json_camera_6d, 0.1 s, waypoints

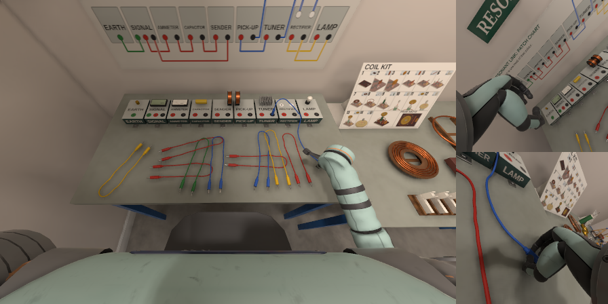R 389 51 642, 0 51 86, 78 -54 32, 0, tips 15 30 89, 16 47 91, 5 37 57. L -302 -272 261, 0 50 87, 0 87 -50, 11, tips 14 -22 91, 14 -56 92, 5 -37 62. Base. Head 0 55. Camera 577, 0 -50 -86
{"right": {"position": [0.389, 0.051, 0.642], "rotation": [-0.626, -0.673, 0.394, 0.780, -0.540, 0.316], "gripper": 0.000, "thumb": [0.015, 0.030, 0.089], "index": [0.016, 0.047, 0.091], "middle": [0.005, 0.037, 0.057]}, "left": {"position": [-0.302, -0.272, 0.261], "rotation": [1.000, -0.001, -0.002, 0.000, 0.865, -0.501], "gripper": 0.011, "thumb": [0.014, -0.022, 0.091], "index": [0.014, -0.056, 0.092], "middle": [0.005, -0.037, 0.062]}, "base": [0.000, 0.000, 0.000], "head": [0.001, 0.962]}

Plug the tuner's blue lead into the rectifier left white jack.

{"right": {"position": [0.389, 0.050, 0.640], "rotation": [-0.633, -0.671, 0.386, 0.774, -0.547, 0.319], "gripper": 0.000, "thumb": [0.018, 0.049, 0.078], "index": [0.020, 0.030, 0.078], "middle": [0.005, 0.037, 0.056]}, "left": {"position": [-0.302, -0.272, 0.261], "rotation": [1.000, 0.000, 0.000, 0.000, 0.864, -0.503], "gripper": 0.012, "thumb": [0.015, -0.022, 0.091], "index": [0.014, -0.057, 0.091], "middle": [0.006, -0.037, 0.062]}, "base": [0.001, 0.000, -0.001], "head": [0.000, 0.960]}
